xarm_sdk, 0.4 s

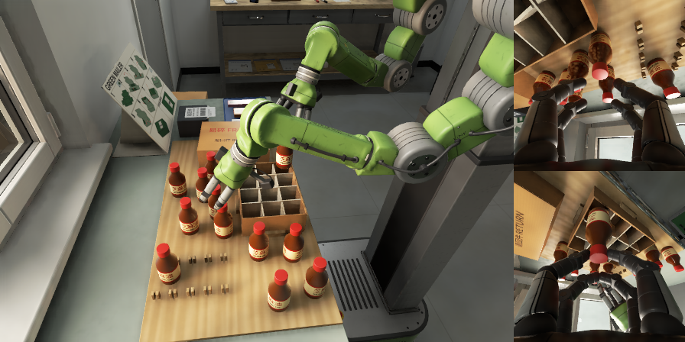R 376 -55 984, 38 26 -89, -57 82 0, 20, tips 19 -18 146, 18 17 146, -18 5 141, -18 -5 141. L 564 108 931, 42 -22 -88, 46 89 0, 38, tips 19 27 147, 18 -27 146, -18 -27 147, -18 27 147. Base. Camera 538 655 1454, -10 -76 -64, -99 12 1
right.set_servo_cartesian([375.6, -54.8, 984.4, 179.9, 27.7, -145.5])
right.set_gripper_position(132)
right.move_thumb(18.6, -18.3, 145.5)
right.move_index(18.4, 17.3, 145.7)
right.move_middle(-18.4, 4.6, 141.0)
right.move_ring(-18.4, -5.2, 141.5)
left.set_servo_cartesian([563.7, 108.4, 931.4, -180.0, 28.0, 152.5])
left.set_gripper_position(254)
left.move_thumb(18.7, 27.1, 146.8)
left.move_index(18.4, -26.6, 146.4)
left.move_middle(-18.4, -27.0, 146.8)
left.move_ring(-18.4, 27.1, 146.8)
base.move(0.0, 0.0, 0.0)

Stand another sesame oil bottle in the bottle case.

right.set_servo_cartesian([376.8, -53.4, 953.6, 179.9, 27.7, -145.5])
right.set_gripper_position(33)
right.move_thumb(18.5, 8.9, 131.8)
right.move_index(18.4, -19.9, 124.7)
right.move_middle(-18.4, -18.0, 127.4)
right.move_ring(-18.4, 18.4, 127.0)
left.set_servo_cartesian([564.7, 108.2, 912.1, -180.0, 28.0, 152.5])
left.move_thumb(18.7, 26.9, 147.0)
left.move_index(18.4, -26.8, 146.4)
left.move_middle(-18.4, -27.6, 146.8)
left.move_ring(-18.4, 26.7, 147.0)
base.move(0.0, 0.1, 0.0)
